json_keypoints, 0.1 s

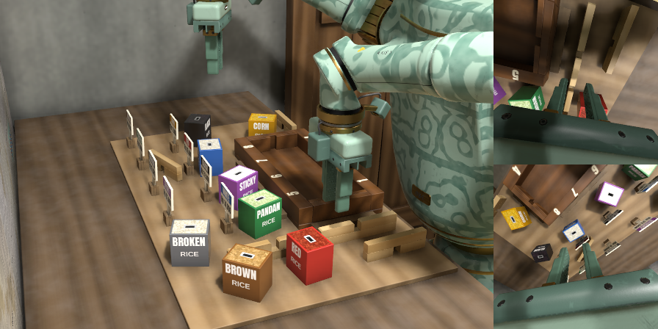R 527 -194 234, -1 0 -100, 52 86 0, 24. L 439 126 93, 0 0 -100, -2 100 0, 28. Base. Camera 865 855 541, -32 -85 -42, -93 36 -1
{"right": {"points": [527.7, -194.3, 353.9, 515.8, -212.9, 233.9, 538.4, -175.4, 233.9]}, "left": {"points": [439.3, 126.2, 212.6, 438.3, 150.5, 92.6, 439.3, 102.1, 92.6]}, "base": [0.0, 0.0, 0.000]}

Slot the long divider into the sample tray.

{"right": {"points": [548.2, -199.8, 331.2, 534.5, -215.9, 211.1, 562.6, -182.4, 211.3]}, "left": {"points": [444.4, 122.9, 187.4, 444.4, 146.6, 67.3, 445.4, 98.1, 67.5]}, "base": [0.1, 0.0, 0.000]}
